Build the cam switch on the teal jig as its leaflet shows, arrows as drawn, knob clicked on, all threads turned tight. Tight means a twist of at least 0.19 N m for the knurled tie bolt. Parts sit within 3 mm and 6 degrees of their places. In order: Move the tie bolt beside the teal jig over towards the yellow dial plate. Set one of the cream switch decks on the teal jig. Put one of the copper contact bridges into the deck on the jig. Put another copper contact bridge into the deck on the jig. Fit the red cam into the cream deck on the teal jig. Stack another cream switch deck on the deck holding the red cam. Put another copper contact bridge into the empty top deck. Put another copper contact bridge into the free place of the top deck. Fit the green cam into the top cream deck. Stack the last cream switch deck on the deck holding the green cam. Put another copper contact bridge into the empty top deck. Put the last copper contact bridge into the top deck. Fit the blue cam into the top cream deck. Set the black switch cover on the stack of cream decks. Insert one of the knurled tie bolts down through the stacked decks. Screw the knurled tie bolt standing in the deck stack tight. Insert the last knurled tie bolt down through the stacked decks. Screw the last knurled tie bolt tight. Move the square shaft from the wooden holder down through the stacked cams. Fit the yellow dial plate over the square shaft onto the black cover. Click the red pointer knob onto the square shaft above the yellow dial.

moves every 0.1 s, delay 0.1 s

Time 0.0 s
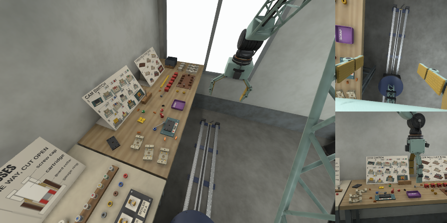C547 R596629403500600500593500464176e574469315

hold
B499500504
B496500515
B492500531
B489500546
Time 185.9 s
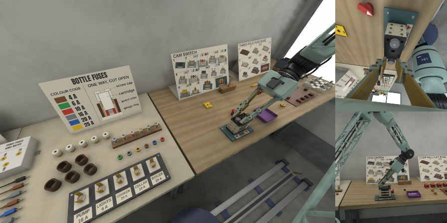C547 R595619351443578474542501409034e601468303

R495498500514473478500
R496498500513466483500
R497499500512463488500
R497500500511461492500
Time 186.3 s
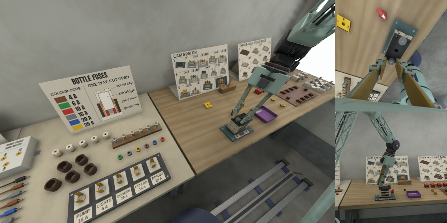C547 R594618351477595479570501429034e581456291

R497499499510461494500
R499500499509461496500
R499500498509461498500
R499500498508461500500
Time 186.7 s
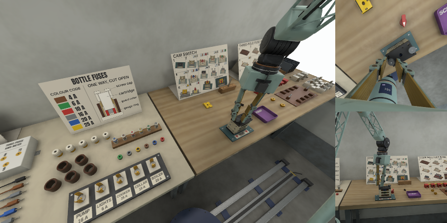C547 R593618351496599485598501479034e571451283

R500499498507461501500
R500500500505462501500
R500500499504463501500
R500501499503463502500
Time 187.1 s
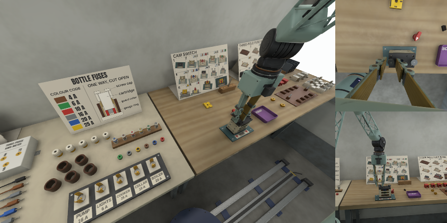C547 R592618350501600495593500536034e568448276

R501499499502463502500
R500500500502466501500
R500500500501470501500
R500500499500475501500
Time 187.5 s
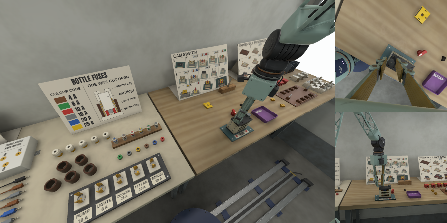C547 R592618350501600500562500579034e568447273

R501500500500480500500
R500500500500489500500
hold
hold
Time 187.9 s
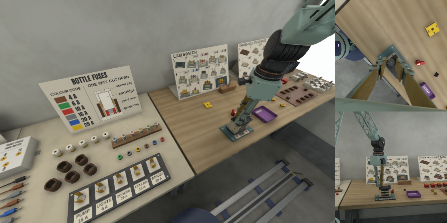C547 R592618350500600500536500593034e568447273

hold
R500500500500503500480
R500500500500508500500
R500501500500521500500
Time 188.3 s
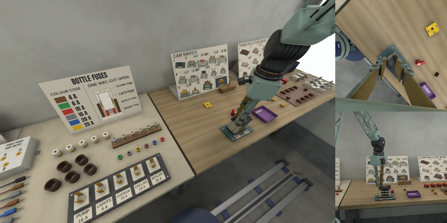C547 R592618350500600500539500592027e568447273

R500501500500534500500
R500501500500540500500
R500502500500542500500
R500502500500542500500
